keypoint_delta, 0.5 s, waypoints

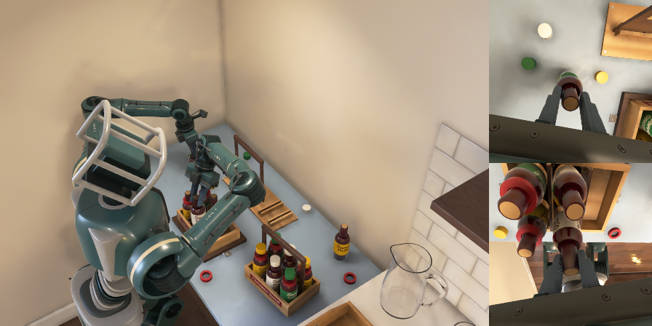R -185 1267 1253, -25 91 -32, 78 0 -63, 24. L -219 1306 1561, 15 99 7, 44 0 -90, 29. Base. Camera 1440, -1 66 75, 100 2 0

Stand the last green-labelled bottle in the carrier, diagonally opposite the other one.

R500531500508501493492501506 L500503500494501512505501489 B500500500
